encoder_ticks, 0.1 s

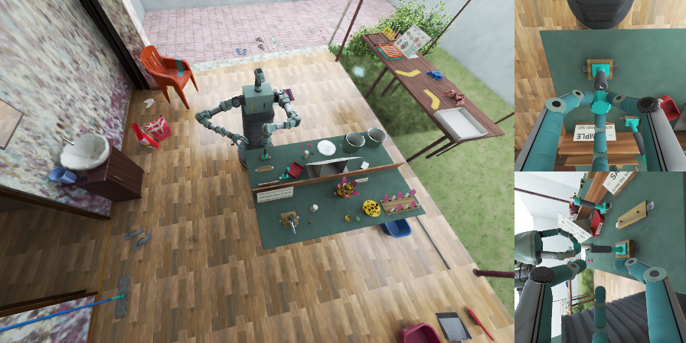R joints 34 77 -42 131 -84 35 -20, 422 -189 223, 40 81 -42, -48 -20 -85, 48, tips 0 -32 146, 28 16 146, -27 16 146. L joints 96 11 -85 91 -124 118 160, 482 -10 230, 1 0 -100, -49 87 0, 24, tips 0 19 145, 17 -10 146, -19 -11 145. Torso joints 372. Base. Camera 1392 -296 1570, -44 10 -89, 19 98 2
2433,2921,1572,3533,1092,2445,1819,48,0,-32,146,28,16,146,-27,16,146,3140,2177,1080,3089,632,3393,3872,24,0,19,145,17,-10,146,-19,-11,145,372,0,0,2048

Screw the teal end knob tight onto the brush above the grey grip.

2434,2920,1572,3533,1090,2446,1820,48,0,-32,146,28,16,146,-28,15,146,3139,2178,1081,3090,633,3392,3870,21,-2,-12,126,-18,11,116,19,11,115,372,0,0,2048
